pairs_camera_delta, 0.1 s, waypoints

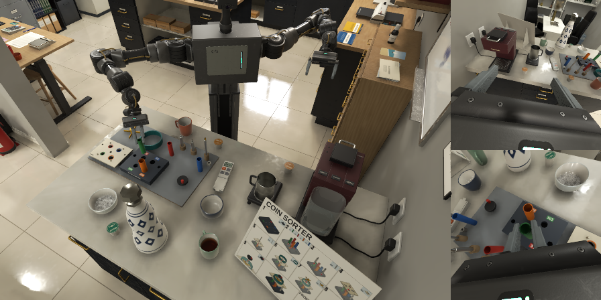R -402 -42 1282, 18 98 7, -97 19 -15, 22. L 455 -367 1313, -34 89 -31, -92 -24 32, 110. Base. Camera 1090, 0 -67 -74

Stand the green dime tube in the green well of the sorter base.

R: position x=-20 y=+19 z=-14 rotation rx=+0.0 ry=+3.8 rz=+5.0 grip=-22 | L: position x=+0 y=+0 z=+0 | base forward=+0 left=+0 turn_left=+0.0
